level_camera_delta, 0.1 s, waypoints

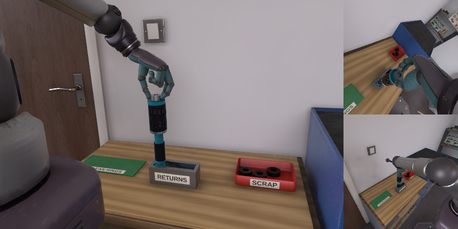R -54 176 769, -1 100 1, 100 1 1, 25, tips 14 27 124, 24 67 125, 6 67 125, -10 42 56, -22 42 51. Base. Camera 466, -1 30 95, 100 5 0

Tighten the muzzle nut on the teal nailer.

R500500502499598500486t502515496i499492498m499493497r500499500l501499501 B500500500
